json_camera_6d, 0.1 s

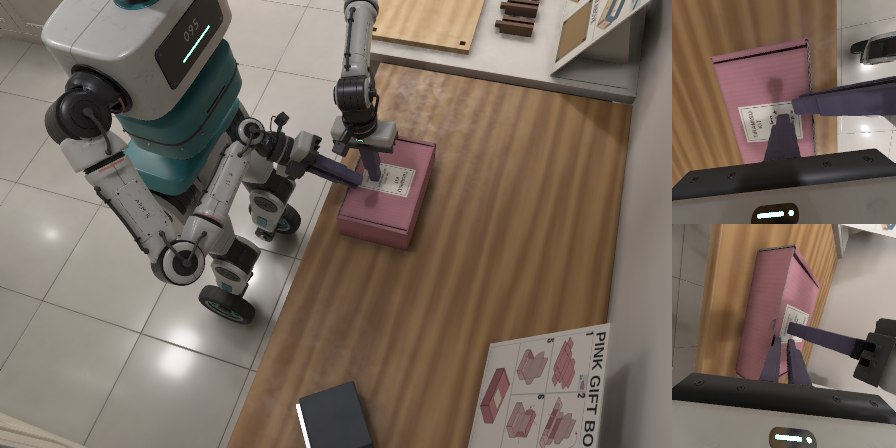R 42 -98 1238, 88 34 34, 46 -35 -82, 11. L 89 -113 1247, 22 51 83, -92 -18 35, 0. Base. Camera 1133, -10 -48 -87
{"right": {"position": [0.042, -0.098, 1.238], "rotation": [0.159, -0.872, 0.463, 0.456, -0.351, -0.818], "gripper": 0.011}, "left": {"position": [0.089, -0.113, 1.247], "rotation": [-0.322, 0.844, -0.429, -0.922, -0.176, 0.346], "gripper": 0.000}, "base": [0.000, 0.000, 0.000]}

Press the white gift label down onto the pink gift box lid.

{"right": {"position": [0.043, -0.096, 1.241], "rotation": [0.162, -0.871, 0.463, 0.462, -0.348, -0.816], "gripper": 0.012}, "left": {"position": [0.078, -0.114, 1.254], "rotation": [-0.324, 0.845, -0.425, -0.925, -0.188, 0.332], "gripper": 0.000}, "base": [0.000, 0.000, 0.000]}
